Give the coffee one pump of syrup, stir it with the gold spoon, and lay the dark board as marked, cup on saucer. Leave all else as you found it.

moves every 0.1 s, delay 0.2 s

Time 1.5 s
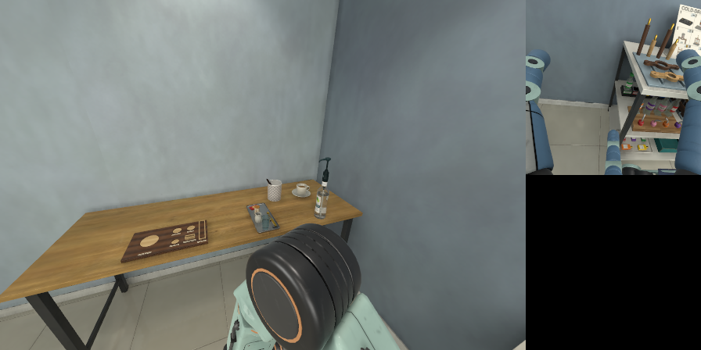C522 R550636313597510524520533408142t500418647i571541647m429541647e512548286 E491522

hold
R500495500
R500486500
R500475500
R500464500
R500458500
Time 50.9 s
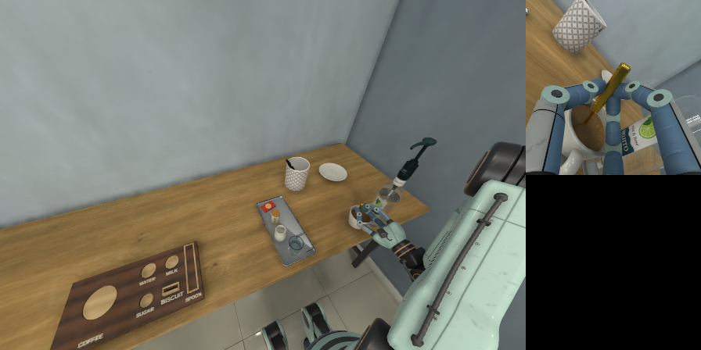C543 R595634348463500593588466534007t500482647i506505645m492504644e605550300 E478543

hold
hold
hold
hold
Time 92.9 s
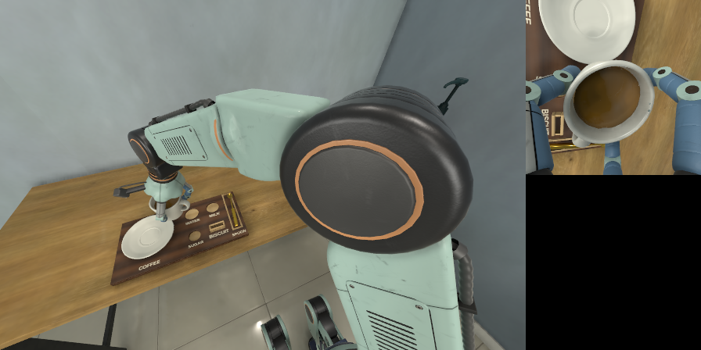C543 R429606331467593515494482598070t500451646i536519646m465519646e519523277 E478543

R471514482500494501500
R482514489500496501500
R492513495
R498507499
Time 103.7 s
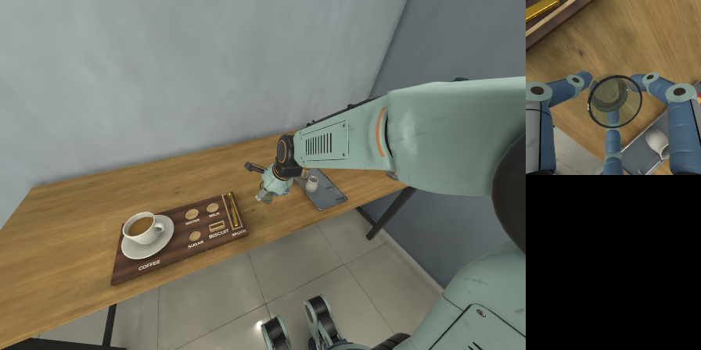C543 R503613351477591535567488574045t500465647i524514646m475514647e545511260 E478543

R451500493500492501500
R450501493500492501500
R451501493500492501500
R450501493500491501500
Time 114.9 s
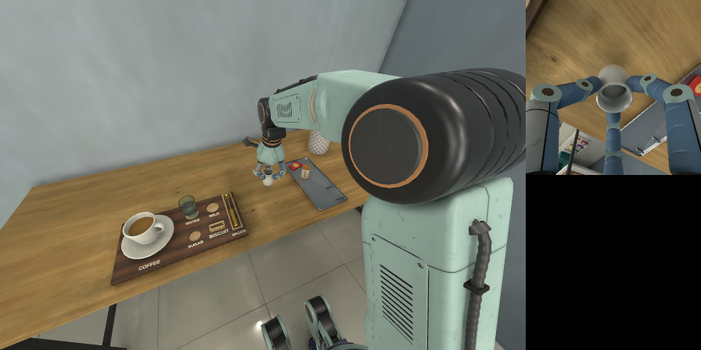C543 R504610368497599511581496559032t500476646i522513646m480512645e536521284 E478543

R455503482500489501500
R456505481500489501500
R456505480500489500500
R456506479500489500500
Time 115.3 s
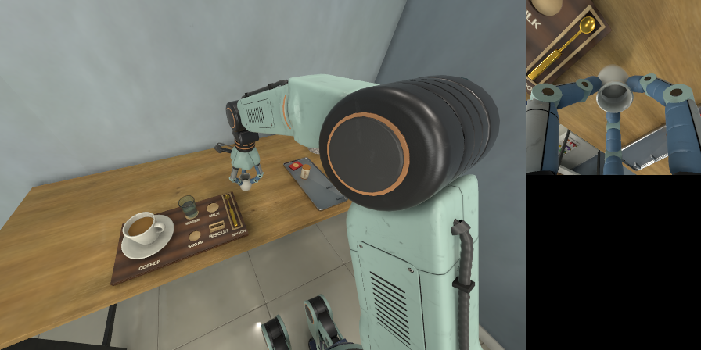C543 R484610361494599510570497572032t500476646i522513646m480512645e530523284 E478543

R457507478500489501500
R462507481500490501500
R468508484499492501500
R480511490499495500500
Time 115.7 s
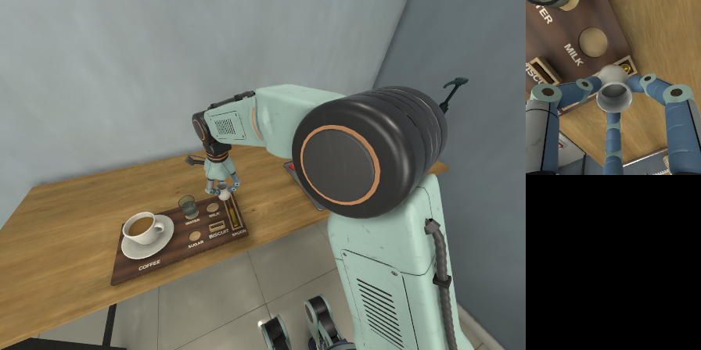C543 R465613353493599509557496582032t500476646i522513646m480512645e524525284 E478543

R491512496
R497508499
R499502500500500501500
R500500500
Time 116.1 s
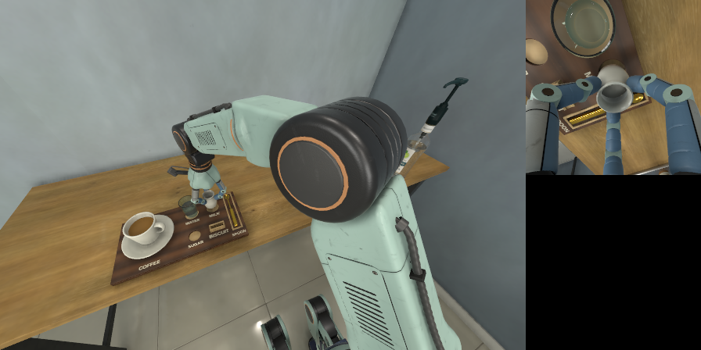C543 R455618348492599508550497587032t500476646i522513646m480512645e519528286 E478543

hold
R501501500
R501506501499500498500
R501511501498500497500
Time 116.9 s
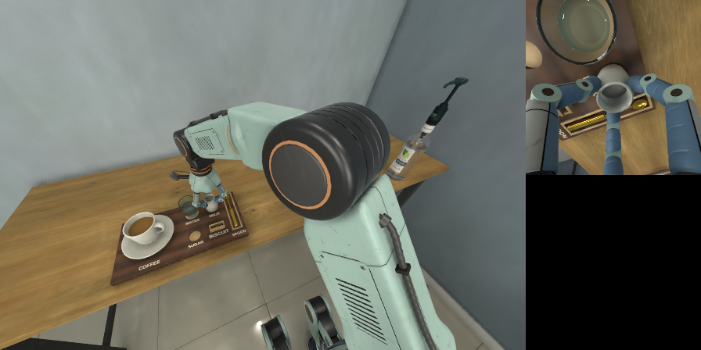C543 R455622348494600506550498587032t500476646i522513646m480512645e517530287 E478543

R500504500
hold
R500504500
hold
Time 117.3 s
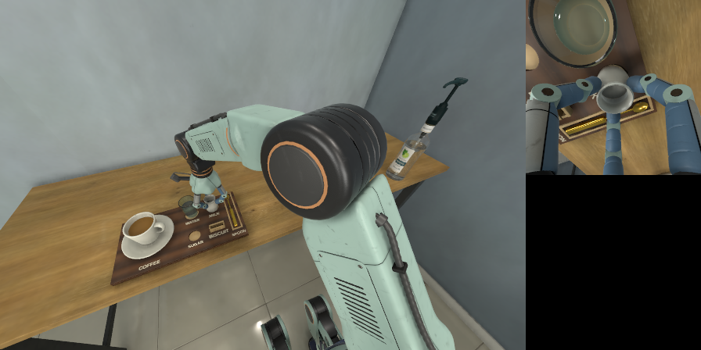C543 R455623348494600507550497587032t500476645i522513646m480512645e517530288 E478543

Rt500503499i496496498m503498499
Rt500501500i499499500m501499500
R500503500t500499500i501501500m499501500
R500502500t500497500i503502500m497502500
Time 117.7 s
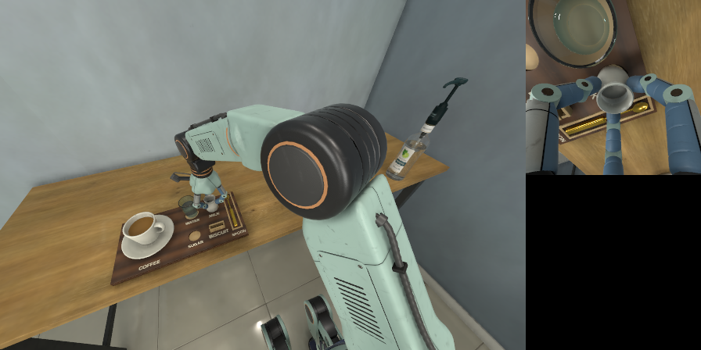C543 R455623348494600507550497587032t500476645i522513646m480512645e517530288 E478543

R501500500t500495500i504502500m496503500
R501492500t500481500i515509500m484509501
R505484500500501500500t500478501i518510501m481511502
R522483500501505501500
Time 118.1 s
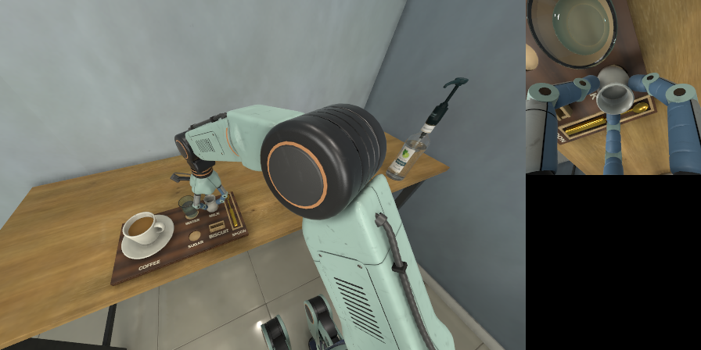C543 R455624348494600506550497587039t500473646i524515646m477514645e517530288 E478543

R542488500501510503500
R555494501502513504500t500498500
R561499504502515504500
R562501507502516504500
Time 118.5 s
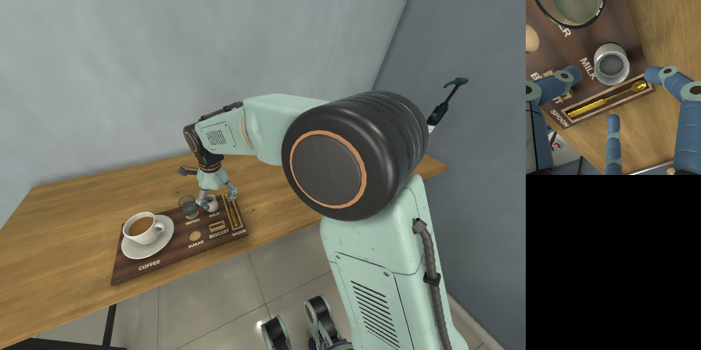C543 R464618348492599508556498583079t500452647i541524647m459524647e524524284 E478543

R561500511503516504500
R560499516504515504500
R559498521505515503500
R557497526505516503500
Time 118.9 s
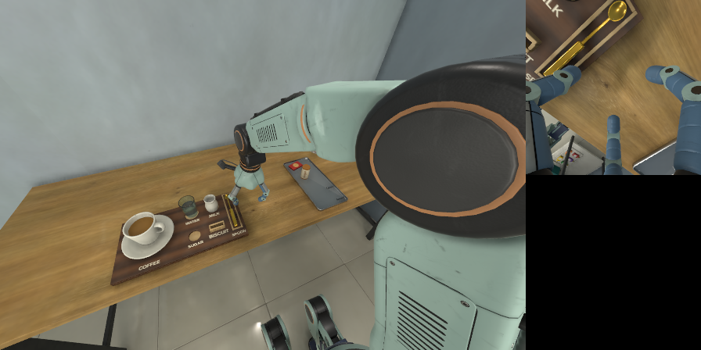C543 R491617351488598514574500567081t500451647i542525647m458524647e537517275 E478543

R555497530505516502500
R551496534505516502500
R550494538506516502500
R547494539506515501500
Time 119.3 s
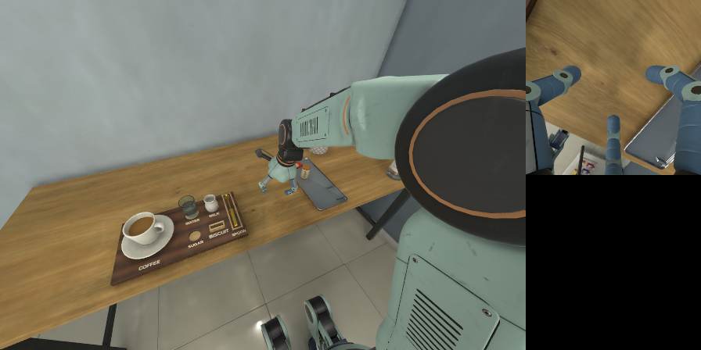C543 R516616362486596524588500548081t500451646i542525647m458524647e542515273 E478543

R544494540506515501500
R542493541507514501500
R537494537506513501500
R525501526504509500500
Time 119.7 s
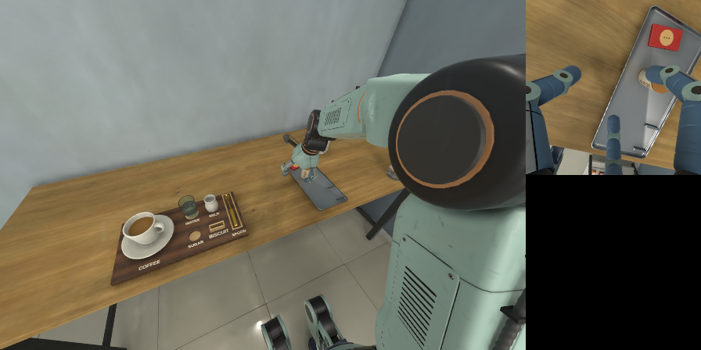C543 R537614379490593534596500527081t500451646i542525647m458524647e544518279 E478543

R514508516503505500500
R505506507
hold
R500500500
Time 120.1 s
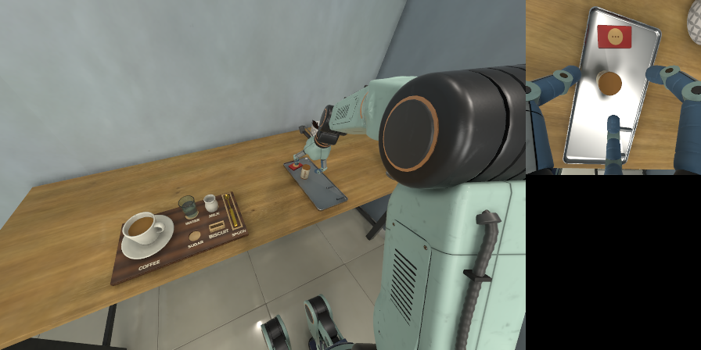C543 R549614391494591541599501513081t500451646i542525647m458524647e546521286 E478543

hold
R500502500t500506500i495497500m505497500
R499508500t500512500i490494500m510494500
R499515500t500512500i490494500m510494500
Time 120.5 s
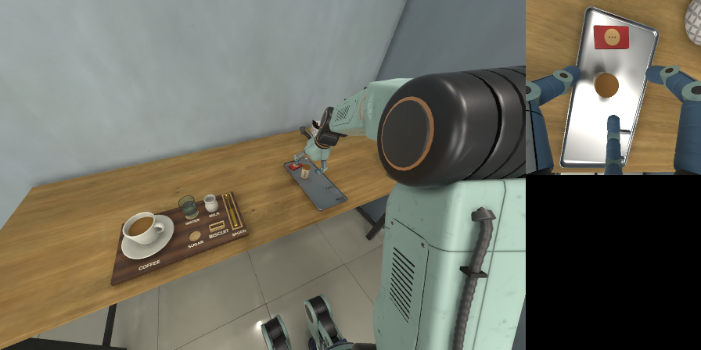C543 R549614391494591542599500513081t500451646i542525647m458524647e546521287 E478543

R499520500t500512500i489493500m511493500
R500521500t500512500i489493500m511493500
R500518500t500512500i489493500m511493500
R500512500t500512500i489493500m511493500
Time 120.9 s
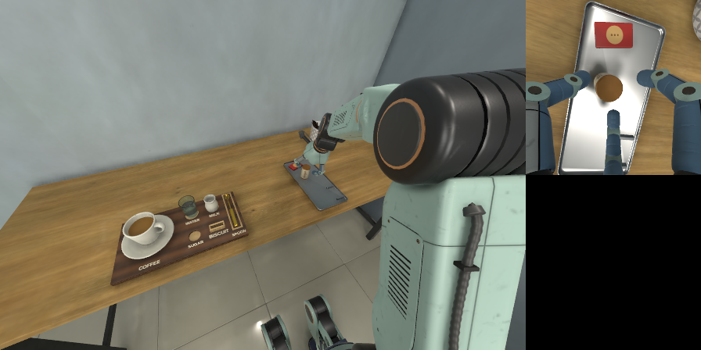C543 R549620391494591542599500513056t500465647i532519647m469518647e546522289 E478543

R500506500t500503499i495497498m505497498
Rt500504498i493496497m506497497
hold
R499501500
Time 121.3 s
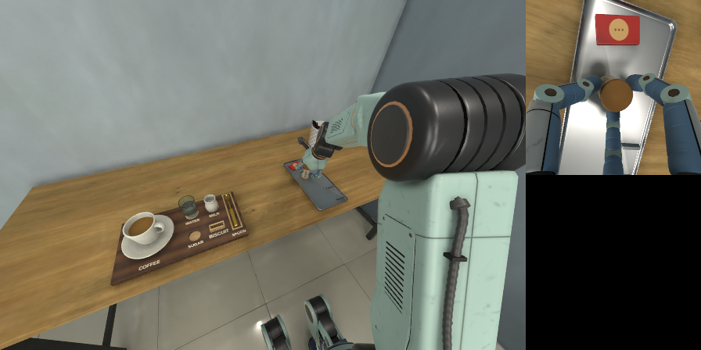C543 R549625391494591542599500513033t500476647i522512648m479512647e546524291 E478543

Rm505497498
Rt500504499
hold
hold
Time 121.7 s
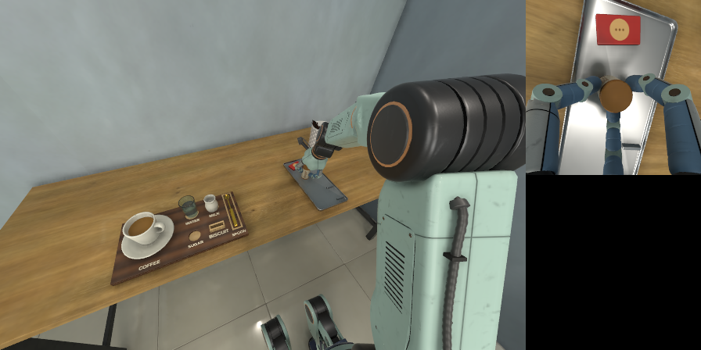C543 R549625391494591542599500513032t500476646i521512646m480512646e546524291 E478543

R498491498
R492482495500499500500t500504498
R476481487499496500500
R461485479498492499500
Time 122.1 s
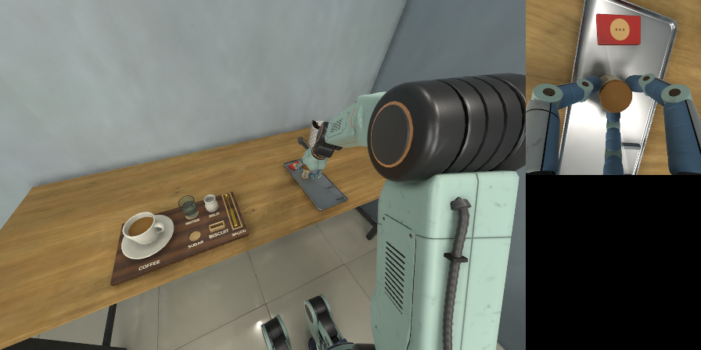C543 R549624391494591542599500513031t500476646i521512646m480511646e546523290 E478543

R451488472498490499500
R447489468498489500500
R447490467498489500500
R447491465498489500500
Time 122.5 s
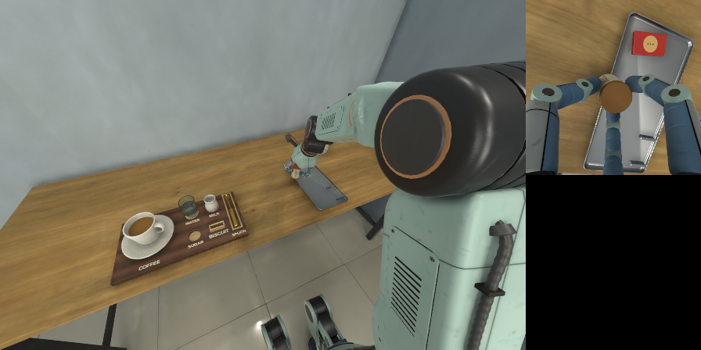C543 R533617382491591539597499523031t500476646i521512646m480511646e543519281 E478543

R447492464499489501500
R447493464499488501500
R448495464499488501500
R448496464499488501500
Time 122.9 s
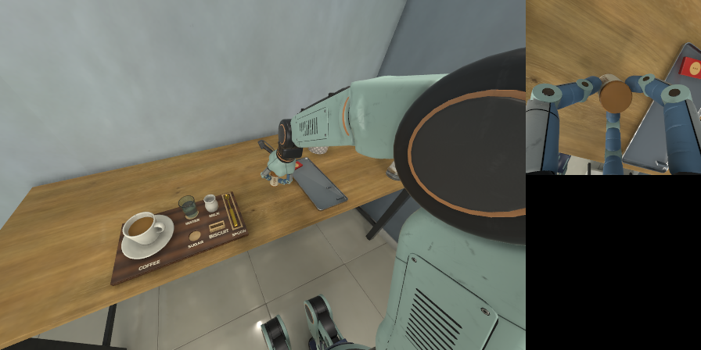C543 R510613367486592536592499538031t500476646i521512646m480511646e541515272 E478543

R447497463499488501500i495495498m505496498
R448500462499488501500
R448502462500488501500
R449503463501488501500
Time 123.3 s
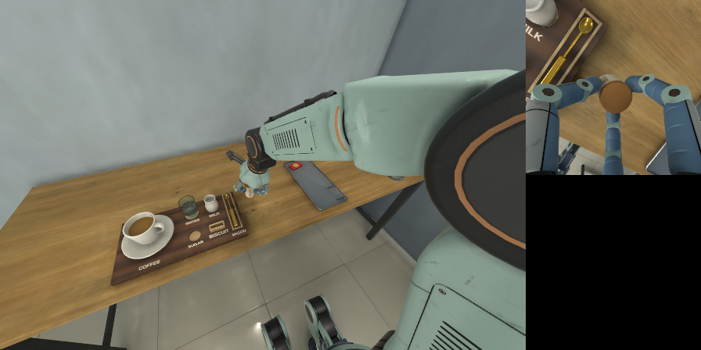C543 R488611352480592532584500554031t500476646i521512646m480511646e541513267 E478543

R449505461500487502500
R451506462500487502500
R454508463501488502500
R460509467501489502500
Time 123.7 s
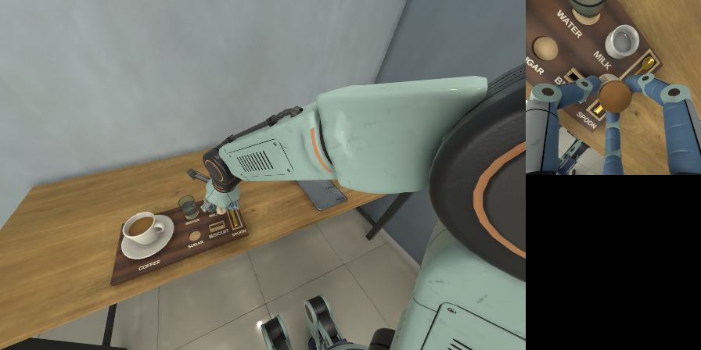C543 R465613335473592529573500568031t500476646i521511646m480511646e539513266 E478543

R473513477500492502500
R487515489500496501500
R495511496
hold
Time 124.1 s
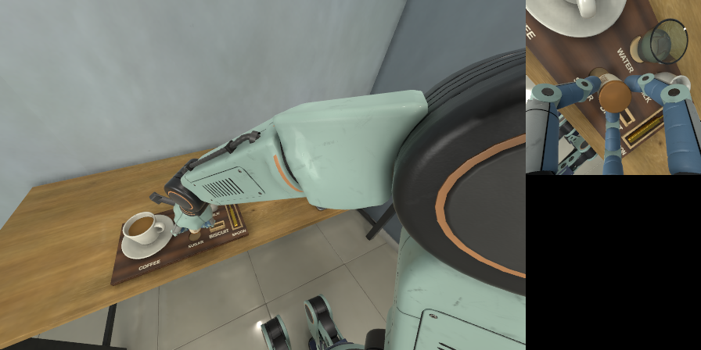C543 R449617322467591526562500579031t500476646i521511646m480511646e534515268 E478543

R500500500
hold
hold
R499502501497500499500
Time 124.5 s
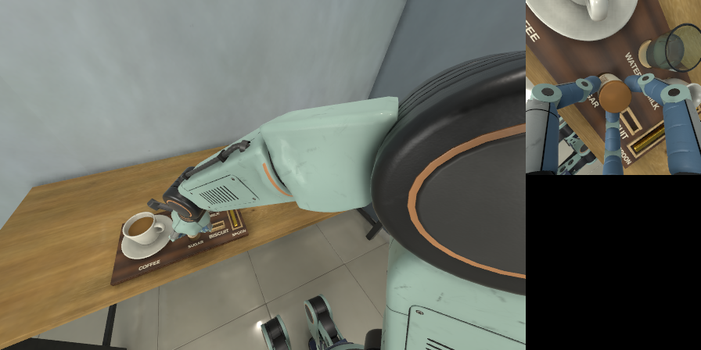C543 R447619320467591526561500580031t500476646i521511646m480511646e532516269 E478543

R498505502495500498500t500505499m504497499
R498508502496500498500
R499508500
R500506499
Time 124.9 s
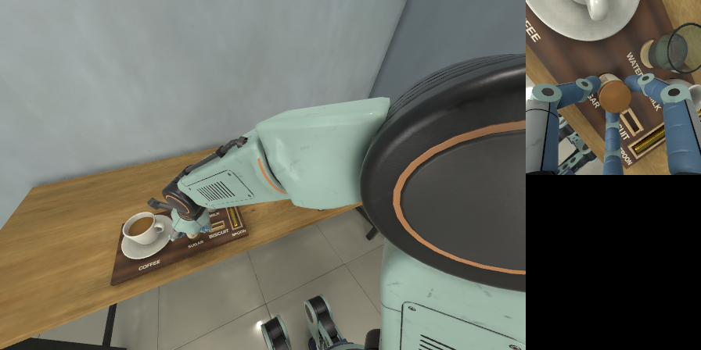C543 R447620321468592522561502580031t500476646i521511646m480511646e530516270 E478543

R501505500i497497498m503498498
R500504500t500505498m503497498
Ri496496498m504497498
hold
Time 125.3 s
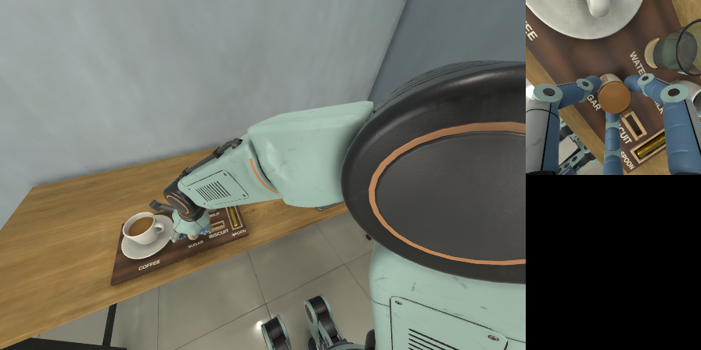C543 R447623321469593521561503580031t500476646i521511646m480511646e529517271 E478543

Rt500505498
Rt500504498i497497498m503498499
Rt500501500i499499500m501499500
R500499500t500499500i501501500m499500500
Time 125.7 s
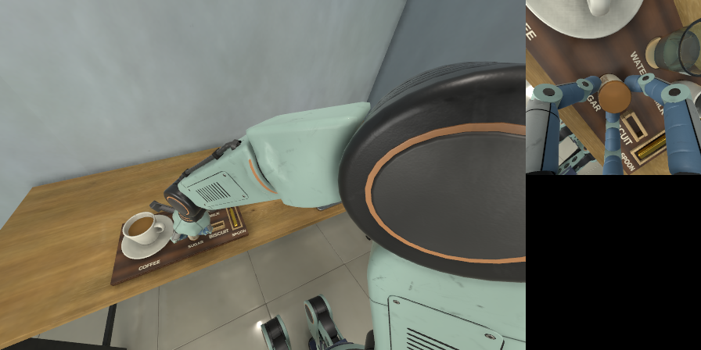C543 R447624320469593521561502580031t500476646i521511646m480511646e529517271 E478543

Rt500497500i503502500m497502500
R500497500t500495500i504502500m495503500
R500489500t500489500i509505500m490506500
R502478502t500491500
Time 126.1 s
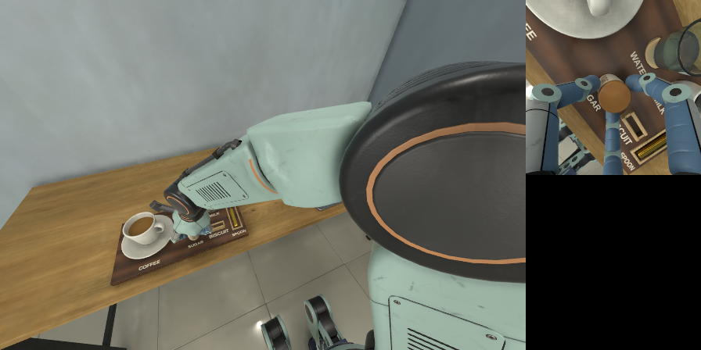C543 R447623320469593521561502580034t500474646i522512646m478511646e529517271 E478543

R510467510501504501500t500495500i505504500
R521464520503509501500i502502500m498502500
R534477532505515501500
R545493542506520501500
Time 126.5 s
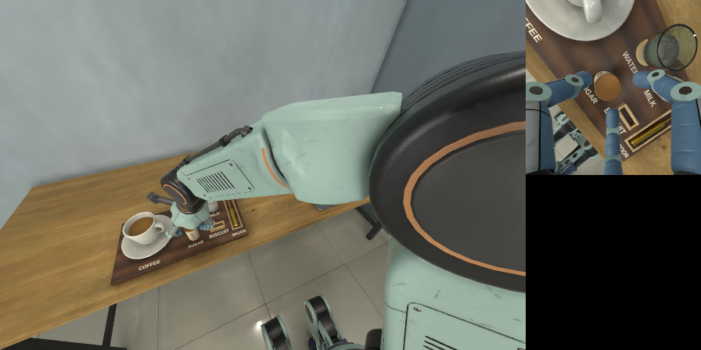C543 R449614322469592522562502578054t500464646i530517646m469517646e533515269 E478543

R549503546507521500500
R548506546508521499500
R547506546508522498500
R549507547508522497500
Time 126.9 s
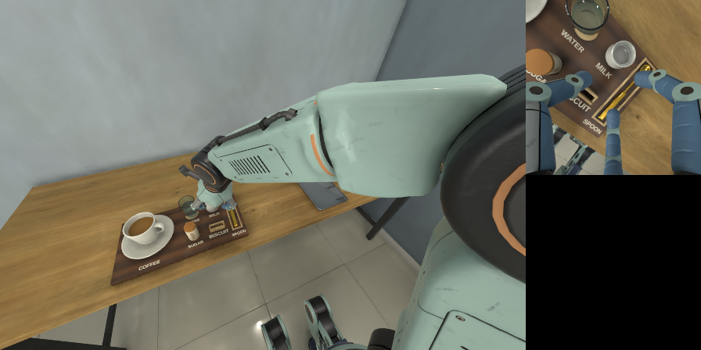C543 R466609339475589537581498559055t500464646i531518646m469518646e540513265 E478543

R549507547508522496500
R549508548507523496500
R546509547507522495500
R547510547507522493500
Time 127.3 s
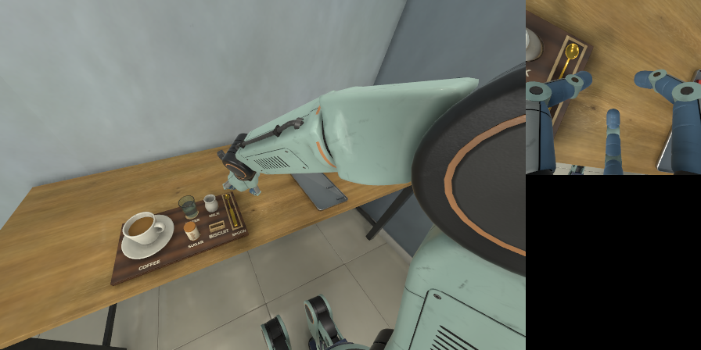C543 R488611360493585552595490530055t500464646i531518646m469518646e539514269 E478543

R548511548506522492500
R548511549505523492500
R547511548504523491500
R547511547503523491500
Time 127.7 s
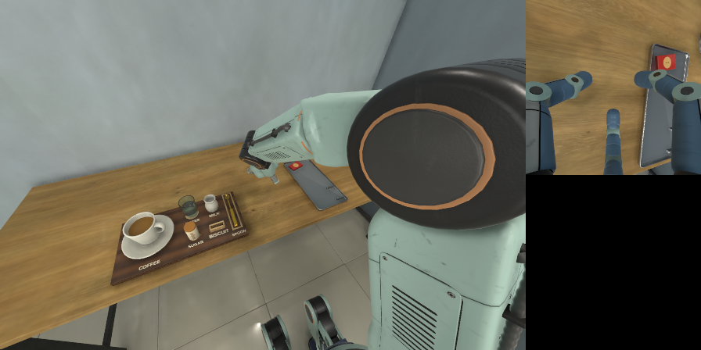C543 R509615380518580558598481497055t500464646i531518646m469518646e534519280 E478543

R546512547502522491500
R541512542501519492500
R529514530500514494500
R516515517500508496500
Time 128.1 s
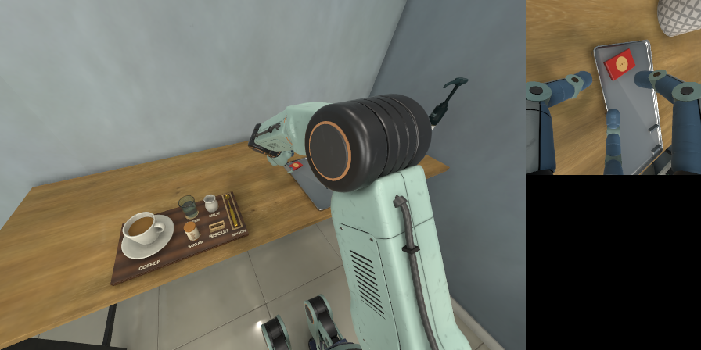C543 R530619400545574550588470464055t500464646i531518646m469518646e530532298 E478543

R506510507
R502504502501501499500
hold
hold
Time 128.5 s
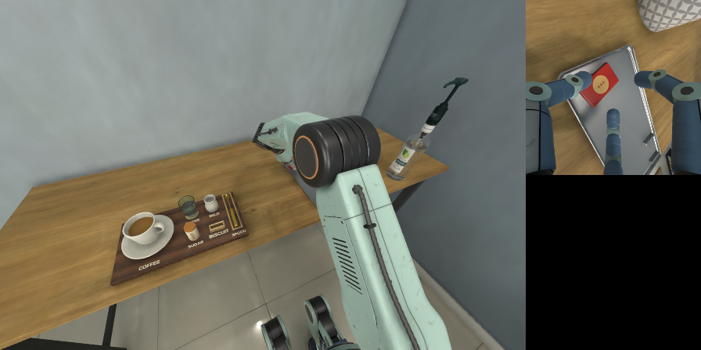C543 R539624409556571542581465453055t500464646i531518646m469518646e529542308 E478543

R501504499502500501500
R502507498503500502500
R501510498502500502500
R500512499501500501500
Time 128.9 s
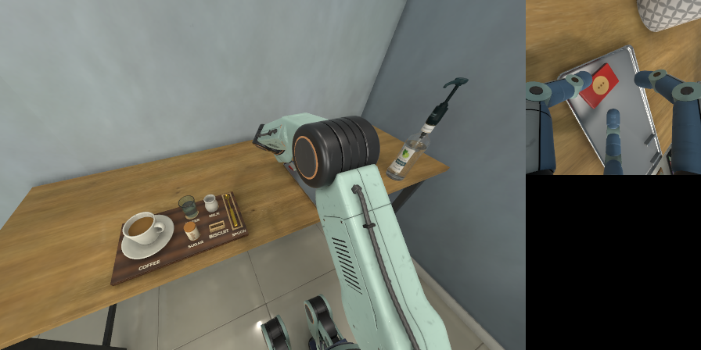C543 R539625409556571543580466452055t500464646i531518646m469518646e529542308 E478543

R500512500
R500510500
R500506500
hold
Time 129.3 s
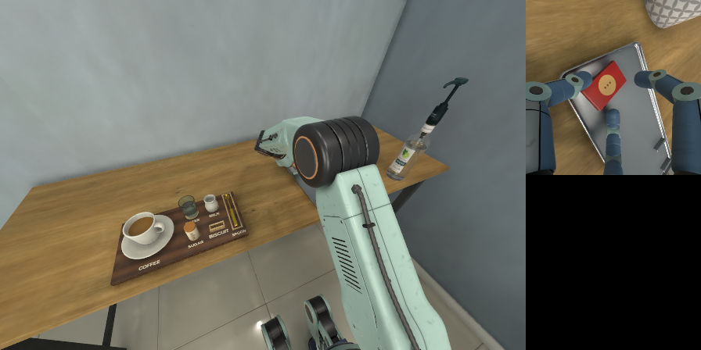C543 R539629408555571545581468451055t500464646i531518646m469518646e529542308 E478543

Rt500499500m497499501
hold
Rt500505500i495497500m502496501
Rt500511500i490494500m508493501
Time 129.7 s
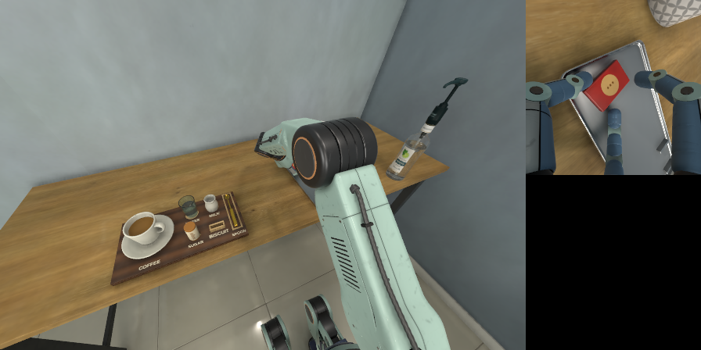C543 R539630408555571545581468451054t500465646i531518646m471519646e528543309 E478543

R501504500t500511500i490494500
Rt500502499i496498499m502497499
R500504500t500503498i496498497m504494497
Rt500504498i496498498m505493497
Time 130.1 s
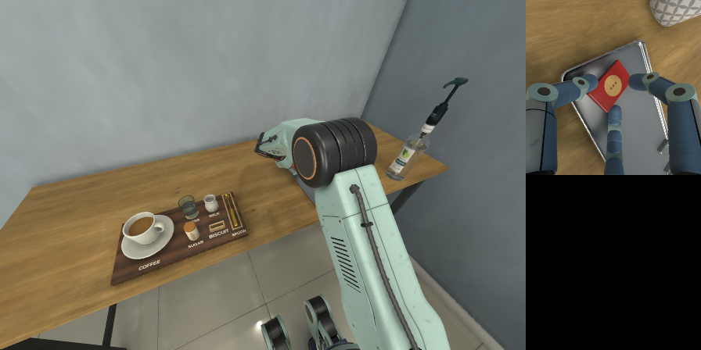C543 R539631408555571545581468451039t500472647i523513647m477516647e528543309 E478543

R500504500t500506499i495497498m507492497
Rt500505499
Rm506492498
hold
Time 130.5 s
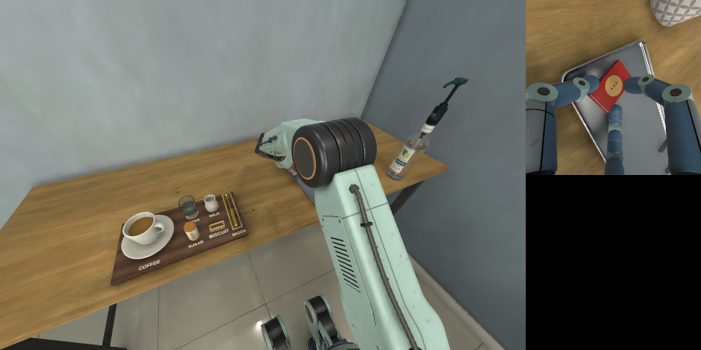C543 R539631408555570545581469451034t500473645i519511644m478516646e528543309 E478543

hold
R500492500
R498482498498497499500
R490478492494488494500t500504499i501501501m503493498
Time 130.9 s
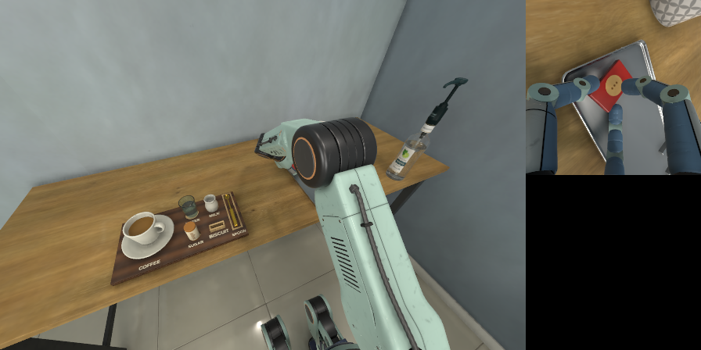C543 R539631408555570545581469451032t500473646i517509643m478516646e528543309 E478543

R482483484490478490500t500502500i504502502m500494499
R476487479487471486500
R474490476486468484500t500503499m501495499
R472493475486468484500t500505499i500500499m503496499
